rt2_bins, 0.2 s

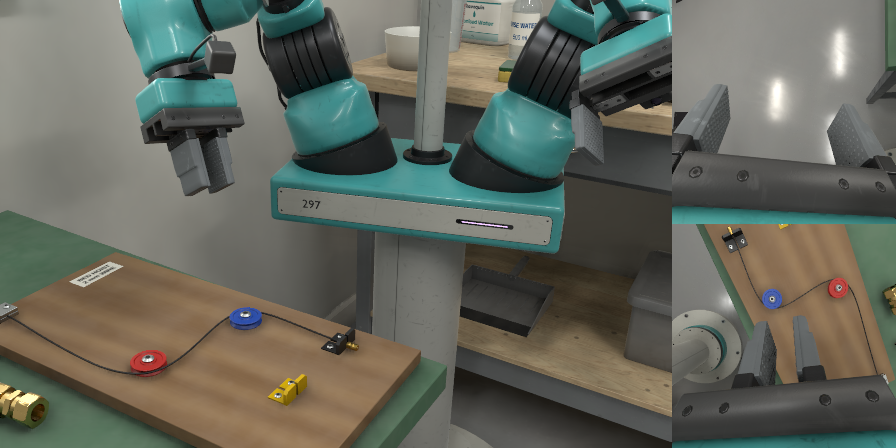R 555 -145 173, 38 39 -84, 86 -49 16, 20. L 484 276 245, 78 8 -62, -33 -79 -52, 94. Camera 1178 178 428, -88 -26 -41, -28 96 0

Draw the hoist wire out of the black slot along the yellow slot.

0 133 158 109 121 139 136 201 128 128 128 128 128 128 0
